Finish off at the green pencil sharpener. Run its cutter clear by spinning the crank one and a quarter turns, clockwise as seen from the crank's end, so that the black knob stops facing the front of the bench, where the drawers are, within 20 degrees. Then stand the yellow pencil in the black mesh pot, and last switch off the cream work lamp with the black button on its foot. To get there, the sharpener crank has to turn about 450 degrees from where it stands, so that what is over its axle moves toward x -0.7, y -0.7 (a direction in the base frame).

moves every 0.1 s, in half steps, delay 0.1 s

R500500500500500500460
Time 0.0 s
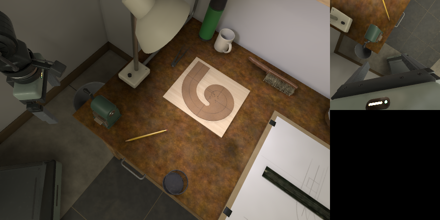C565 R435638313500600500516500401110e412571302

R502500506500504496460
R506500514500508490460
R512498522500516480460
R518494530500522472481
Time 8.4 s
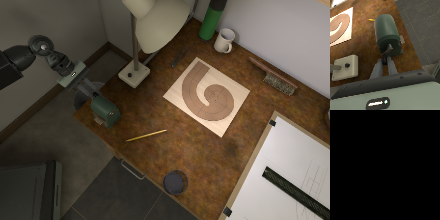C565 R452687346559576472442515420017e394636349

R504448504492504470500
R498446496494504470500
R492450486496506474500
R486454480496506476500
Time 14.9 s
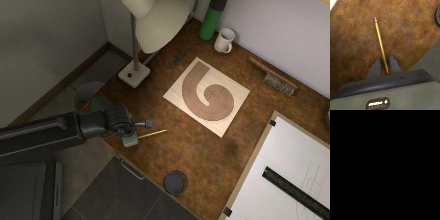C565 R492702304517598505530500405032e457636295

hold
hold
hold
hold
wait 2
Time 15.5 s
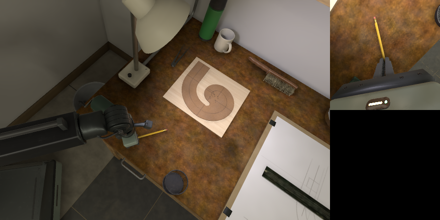C565 R492702304517598505530500405006e457636295

hold
R502500498492498498500
R504498498484494494500
R506496494474488492500
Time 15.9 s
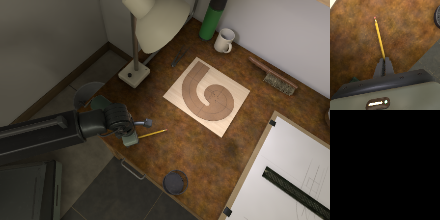C565 R492702304518598500532494405006e456636298

R510490492466484490500
R514482488460482490500
R518474484456482490500
R522466480452480492500
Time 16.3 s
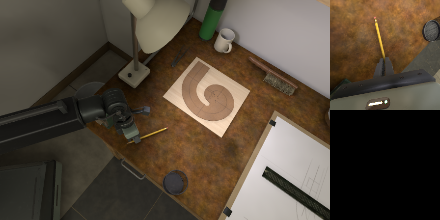C565 R494698302526593476543466416006e454636310

R526458478450480494500
R528446476448480496500
R532438472446478497500
R534432470446478501500
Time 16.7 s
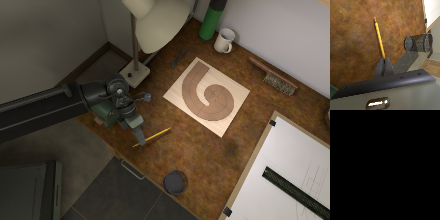C565 R501688296535578448553438442006e455636322

R534428468446478503500
R538424466448478506500
R540422464446478509500
R542422460446478513500
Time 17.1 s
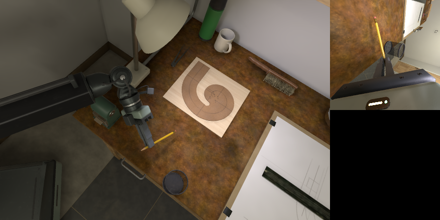C565 R509673289541556428563426479006e458636327

R542422458448480514500
R542416456448480514500
R542416456448480516500
R542418456448480518500
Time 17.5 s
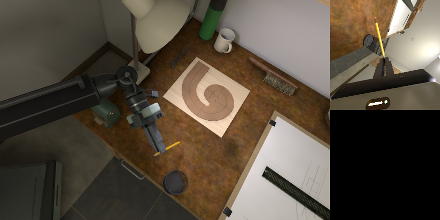C565 R517657280548531418572433517006e462636325

R540420454448480518500
R534428456450482522500
R528438458452482526500
R522454462456482530500
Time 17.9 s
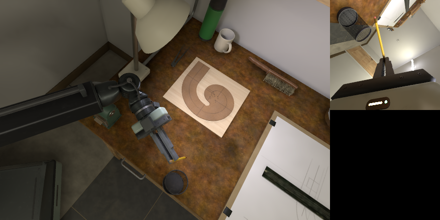C565 R525643271556510418578458547006e464636317

R516468464460484534500
R508482474466488534500
R504494482476492528500
R500500486484494522500
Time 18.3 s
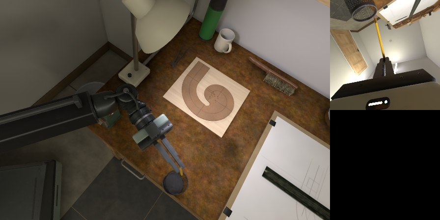C565 R527639265562504421579491561006e462636310

R500502492492496514500
R498502496496498508500
hold
hold
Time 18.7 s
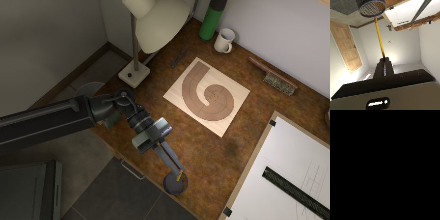C565 R527639264563505422578500563006e461636308

hold
R506514494506500504500
R512530486510500510500
R518546478516500514500
R520556474520500516500
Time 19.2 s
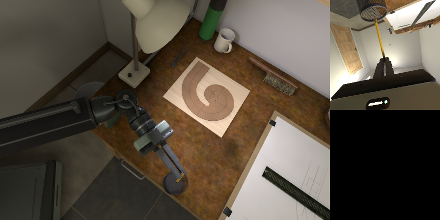C565 R529645261562513423578500563006e464636305

R520560472522500518500
R520562474522498518500
R518564476522498518500
R518564478522500518500
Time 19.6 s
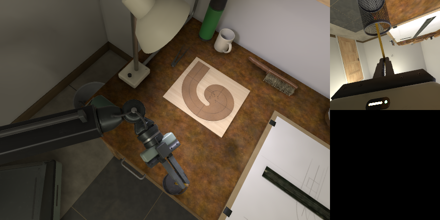C565 R533657255560533427577500563006e469635298

R514552484518500516500
R510540488514500512500
R504526494510500508500
R500516500
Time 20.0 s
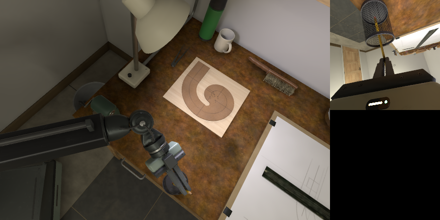C565 R536666252556546431578500563006e474635293

R498508500502500502500
R500502500
hold
hold
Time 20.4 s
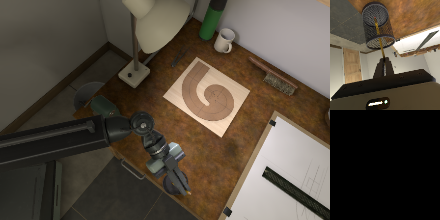C565 R536667252556547431578500563006e474636293

R500498500500500500520
hold
hold
hold
R498498502
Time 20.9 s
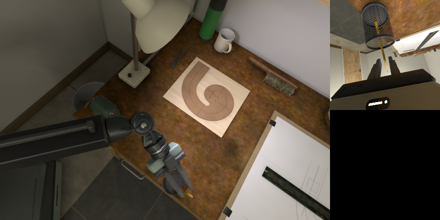C565 R536667252556546431578500563026e474636293

R488492516498500498500
R476486532496498496500
R467486556496494498500
R459492576496490500500
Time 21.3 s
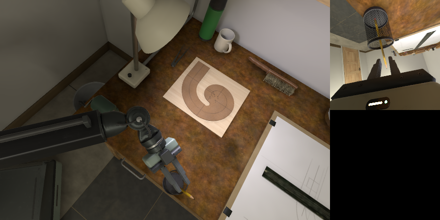C565 R531665259558544431576500565026e468636299

R455502596498486504500
R453512606500484506500
R451518612502480508500
R451520614504480510500
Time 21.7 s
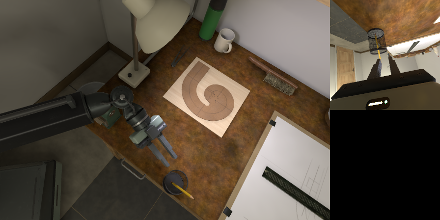C565 R521667282564546439568503574026e455636314

R453522612504478510500
R455524612506478510500
R453524612506478510500
R451526614506478510500
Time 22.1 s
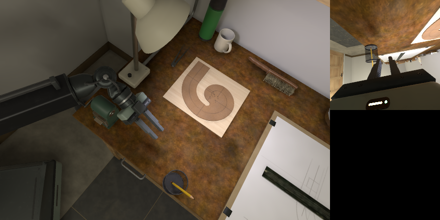C565 R511671306569553451555505584026e442636328

R451526614506478510500
R453524612506478510500
R451522612506478512500
R451522612508478512500
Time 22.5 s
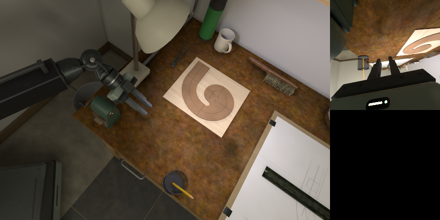C565 R500676331572560465540505592026e431636341

R451522612508478510500
R449520612506478510500
R449520612506476510500
R451518610508476510500
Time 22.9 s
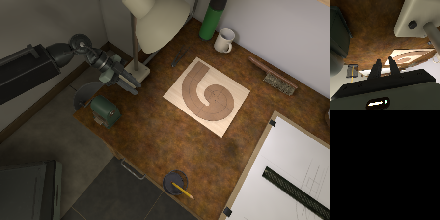C565 R489680356572566480524503597026e421636354

R457516594506482510500
R467512576504486508500
R477508554504488506500
R484506532504492504500
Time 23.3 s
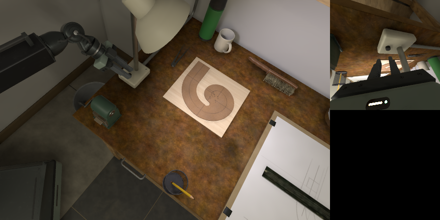C565 R482683374570570491512501599026e416636363

R490502516
R496500508500498502500
hold
R500500500
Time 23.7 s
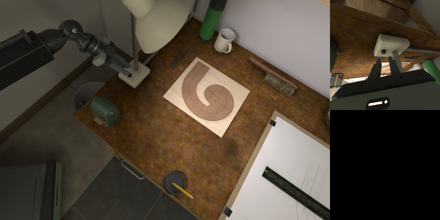C565 R481683376570571492510500599026e416636364

hold
hold
R506508500502500504474
R510514500502500508500
R512520498500500512500
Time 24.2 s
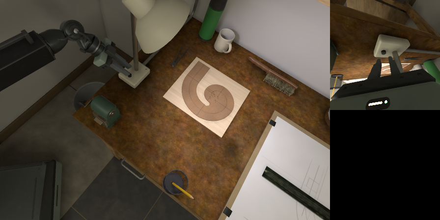C565 R482685376568573493510500599026e418636364

R512522498500500514500
R510520498502500512500
R504518500502500512500
R500514500502500510500
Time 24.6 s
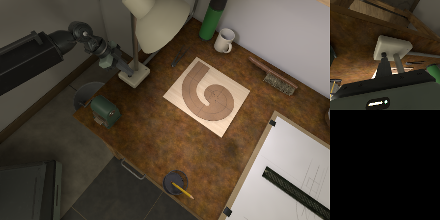C565 R484689375560579494510500599000e424636364

R500512500502500510500
R500508500500500508500
R502506500
R502504500500500502500
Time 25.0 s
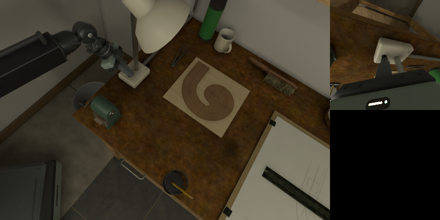C565 R484691375556582494510500599000e427636364

R502502500
R500494500500500496500
R500484500500500488500
R494474500498500482500
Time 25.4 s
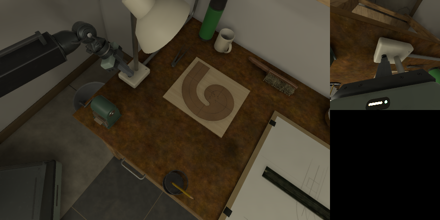C565 R484689375560580494510500599000e425636364

R488468502498500480500
R484472502498500482500
R486478500498500486500
R492488500
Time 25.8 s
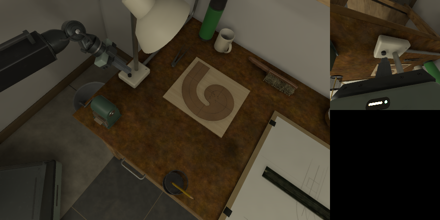C565 R481684376569572493510500599000e416636364

hold
hold
R478488502500500492540
R450476504500500486540
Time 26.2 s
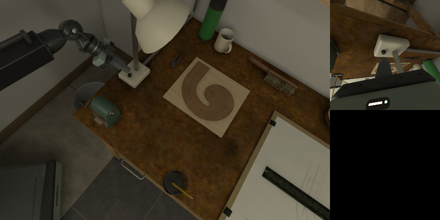C565 R479683376571570493510500599000e413636364

R426464507498500480540
R418460507498500478540
R428464507498500480540
R448470504498500484540
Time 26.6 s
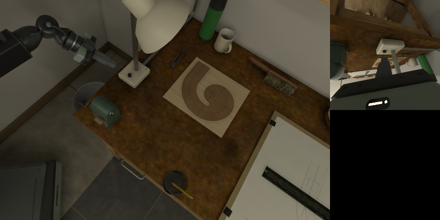C565 R463675377581559492510500600000e392636364

R476484504498500492540
R492496502500502498540
R500500500500502500536
R500500500500500500500
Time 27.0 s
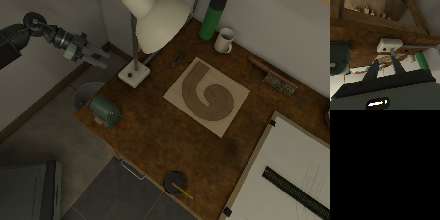C565 R459673378583556491511500599070e388636365

hold
hold
hold
hold
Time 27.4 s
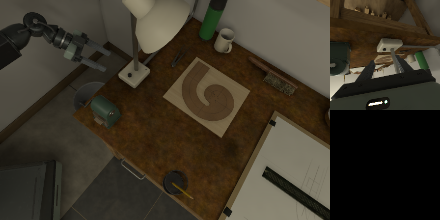C565 R459673378583556492510500599070e388636365

hold
hold
hold
hold
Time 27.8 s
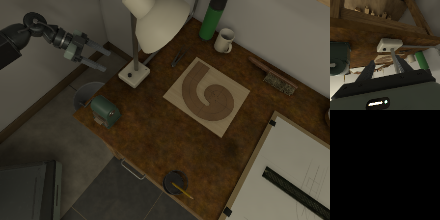C565 R459673378582556492510500599070e388636365

done
